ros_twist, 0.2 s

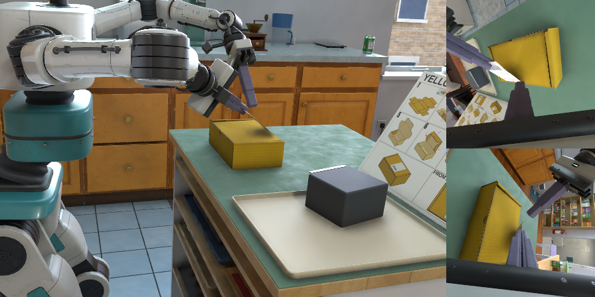R 511 -39 139, 68 56 -48, 55 5 83, 0. L 566 51 133, 16 -61 -78, 2 79 -61, 0. Base. Camera 187 -1207 433, 22 92 -32, 97 -22 6

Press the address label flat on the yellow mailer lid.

right_twist: {linear: {x: -0.039, y: -0.002, z: -0.060}, angular: {x: 0.00, y: 0.00, z: 0.00}}
right_gripper: {position: 0.000}
left_twist: {linear: {x: 0.000, y: -0.002, z: -0.001}, angular: {x: 0.00, y: 0.00, z: 0.00}}
left_gripper: {position: 0.000}
cmd_vel: {linear: {x: 0.000, y: 0.000}, angular: {z: 0.00}}
